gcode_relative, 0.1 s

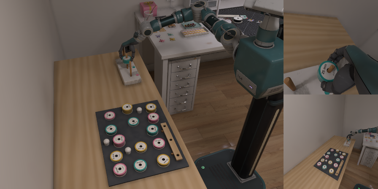R 471 -611 107, 22 22 -95, 72 -70 0, 49, tips 15 13 124, 24 77 125, 6 77 125, -10 43 56, -22 42 51. Base. Camera 825 700 948, -25 -72 -64, -94 34 -3

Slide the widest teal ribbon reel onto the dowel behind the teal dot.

G91 G1 X0.0 Y-0.1 Z-14.3 A0.0 B0.0 C0.0 S34.5
